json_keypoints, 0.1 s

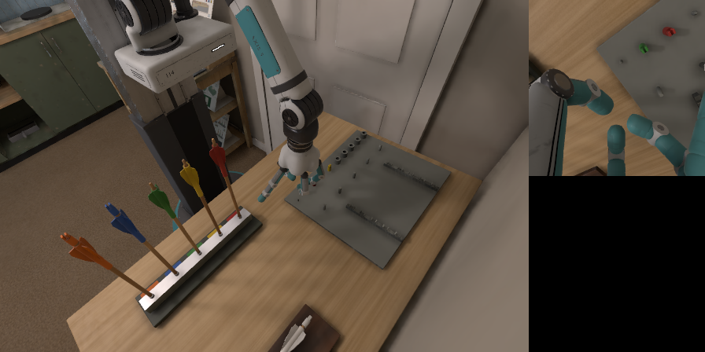R 589 0 126, -4 -2 -100, 100 0 -4, 21, tips 0 -19 133, 113 -36 129, 10 15 133, -12 15 132, -111 -36 131. Base. Camera 889 -358 718, -50 41 -76, 72 68 -11
{"arm": {"points": [593.9, 2.5, 246.0, 568.6, 0.4, 126.9, 610.0, 0.3, 125.3], "thumb": [0.0, -19.1, 132.5], "index": [112.8, -36.3, 129.0], "middle": [10.5, 14.9, 132.7], "ring": [-11.5, 14.9, 132.4], "little": [-110.8, -35.6, 131.2]}, "base": [0.0, 0.0, 0.000]}

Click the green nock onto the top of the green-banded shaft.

{"arm": {"points": [580.5, 41.1, 208.1, 558.4, 40.9, 88.3, 599.8, 40.5, 87.8], "thumb": [0.0, -18.8, 132.5], "index": [112.3, -36.3, 129.6], "middle": [10.6, 14.9, 132.7], "ring": [-11.7, 14.9, 132.3], "little": [-114.0, -36.6, 127.9]}, "base": [0.0, 0.1, 0.000]}
